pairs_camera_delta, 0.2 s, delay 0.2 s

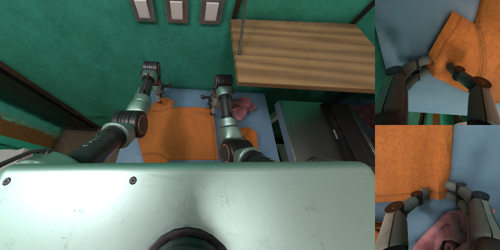R 144 -95 794, -7 42 90, 1 -91 43, 29, tips 0 -24 146, 12 22 147, -12 23 147. L -171 -170 830, 0 43 91, 0 91 -43, 30, tips 0 25 145, 12 -22 146, -12 -22 146. Base. Head 0 65. Camera 696, 0 -43 -90

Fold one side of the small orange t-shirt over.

R: position x=+0 y=+2 z=+4 rotation rx=-0.2 ry=+0.0 rz=+0.0 grip=-14 thumb thumb_x=+0 thumb_y=+7 thumb_z=+0 index index_x=+0 index_y=-8 index_z=+0 middle middle_x=+0 middle_y=-7 middle_z=+0 | L: position x=+0 y=+1 z=+3 rotation rx=+0.2 ry=+0.0 rz=+0.0 grip=-11 thumb thumb_x=+0 thumb_y=-6 thumb_z=+0 index index_x=+0 index_y=+6 index_z=+0 middle middle_x=+0 middle_y=+5 middle_z=+0 | base forward=+0 left=+0 turn_left=+0.0
